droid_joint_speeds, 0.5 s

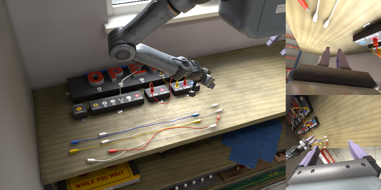R joints -53 50 34 132 -73 -5 -70, 209 -319 240, 13 51 -85, -18 -83 -53, 94. L joints 32 42 -107 109 9 -24 36, 241 3 86, 26 -66 -70, 93 37 -1, 25. Torso joints 627. Base. Camera -694 686 897, 74 -27 -62, -34 -94 0

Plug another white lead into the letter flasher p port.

[0.00, 0.00, 0.00, 0.00, 0.00, 0.00, 0.00, 0.00, 0.10, -0.22, -0.11, -0.42, -0.35, 0.50, -0.20, 0.74, 0.000, 0.000, 0.000, 0.000]
